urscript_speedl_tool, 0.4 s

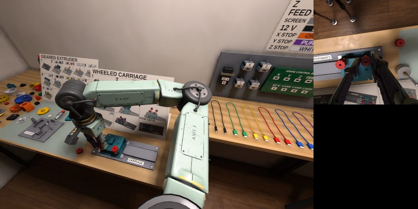R -233 450 276, 0 100 0, -93 0 38, 29. Base. Camera 523, 0 65 76, 100 0 0

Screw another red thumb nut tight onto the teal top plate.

speedl(in_tool([0.001, 0.000, -0.001, 0.00, 0.00, -1.95]), a=5)
rq_move(193)
set_base([0.000, 0.000, 0.000])
